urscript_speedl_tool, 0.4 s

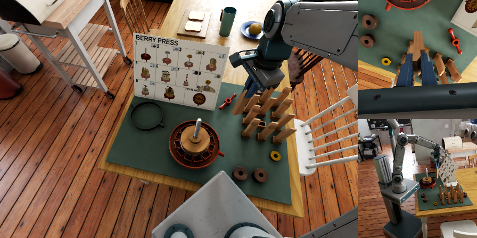R 216 429 335, 0 100 0, -31 0 95, 10. Base. Head 52 61. Camera 763, 0 87 49, 100 0 0

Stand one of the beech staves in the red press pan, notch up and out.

speedl(in_tool([0.225, 0.057, -0.014, 0.00, 0.00, -0.27]), a=5)
rq_move(255)
set_base([0.000, 0.000, 0.000])
set_head([0.00, 0.00])
